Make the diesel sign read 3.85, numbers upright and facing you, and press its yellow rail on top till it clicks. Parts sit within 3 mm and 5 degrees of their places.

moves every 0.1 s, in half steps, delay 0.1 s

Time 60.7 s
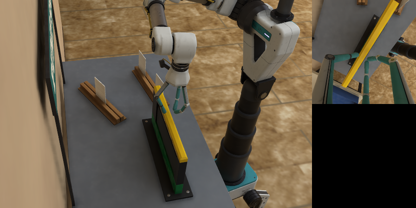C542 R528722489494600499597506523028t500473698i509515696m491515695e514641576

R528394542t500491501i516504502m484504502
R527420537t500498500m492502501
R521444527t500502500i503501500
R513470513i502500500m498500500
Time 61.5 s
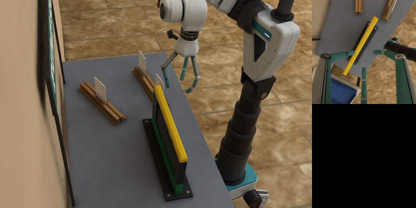C542 R534700497494600499597506523069t500459700i535521699m464521700e516630584

hold
hold
hold
hold
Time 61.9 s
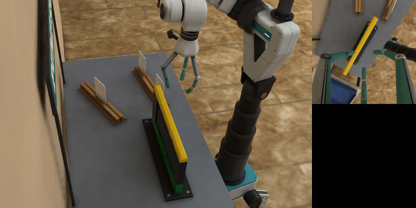C542 R534700497495600499597505523069t500459700i535521699m464521700e516630584

hold
hold
hold
hold
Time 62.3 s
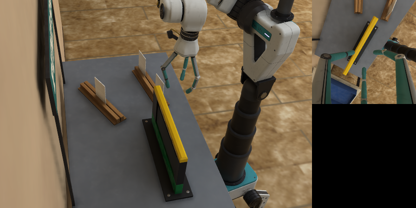C542 R534700497495600499597505523069t500459700i535521699m464521700e516630584

done
